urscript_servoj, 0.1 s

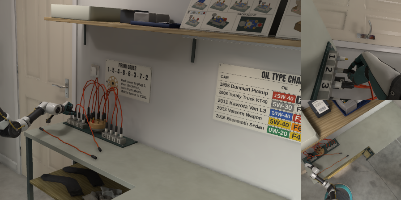R joints 25 10 86 14 -31 -65, 680 -324 894, 72 -50 -47, 66 71 25, 1, tips 10 37 123, 16 59 126, 6 45 63, -10 43 56, -22 42 51. Torso joints 316. Base. Camera -1204 -1607 1595, 90 35 -25, 37 -93 6
servoj([0.4443, 0.1697, 1.4943, 0.2440, -0.5450, -1.1284])
rq_move(253)
set_thumb([0.010, 0.037, 0.123])
set_index([0.016, 0.059, 0.126])
set_middle([0.006, 0.045, 0.063])
set_ring([-0.010, 0.043, 0.056])
set_little([-0.022, 0.042, 0.051])
set_torso([0.316])
set_base([0.000, 0.000, 0.0000])

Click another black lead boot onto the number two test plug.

servoj([0.4417, 0.1744, 1.4739, 0.2537, -0.5472, -1.1325])
rq_move(254)
set_thumb([0.019, 0.067, 0.108])
set_index([0.023, 0.023, 0.107])
set_ring([-0.011, 0.044, 0.056])
set_little([-0.021, 0.042, 0.051])
set_base([0.000, 0.000, -0.0004])
